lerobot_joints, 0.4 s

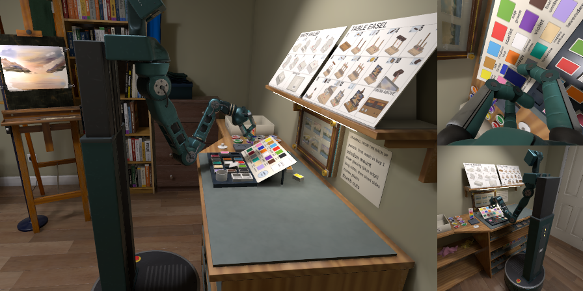R joints -35 18 130 -41 -78 -156, 530 162 978, 61 -3 -79, -79 13 -61, 34, tips 0 30 107, 20 12 153, -20 12 154. Torso joints 595. Base. Camera 196 -1091 1361, 12 94 -32, 99 -12 3
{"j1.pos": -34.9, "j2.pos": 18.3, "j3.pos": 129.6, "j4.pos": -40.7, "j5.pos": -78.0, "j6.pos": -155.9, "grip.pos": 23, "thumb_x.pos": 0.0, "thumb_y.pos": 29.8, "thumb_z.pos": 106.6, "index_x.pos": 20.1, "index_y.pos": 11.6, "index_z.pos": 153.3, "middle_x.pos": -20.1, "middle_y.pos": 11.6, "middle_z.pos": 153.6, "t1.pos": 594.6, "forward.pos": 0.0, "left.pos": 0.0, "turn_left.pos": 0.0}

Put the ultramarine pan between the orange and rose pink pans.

{"j1.pos": -50.0, "j2.pos": 8.9, "j3.pos": 135.0, "j4.pos": -52.0, "j5.pos": -87.0, "j6.pos": -145.0, "grip.pos": 13, "thumb_x.pos": 0.0, "thumb_y.pos": 29.8, "thumb_z.pos": 106.6, "index_x.pos": 10.4, "index_y.pos": 5.8, "index_z.pos": 149.4, "middle_x.pos": -11.3, "middle_y.pos": 6.5, "middle_z.pos": 150.0, "t1.pos": 594.6, "forward.pos": -0.1, "left.pos": 0.0, "turn_left.pos": 0.0}
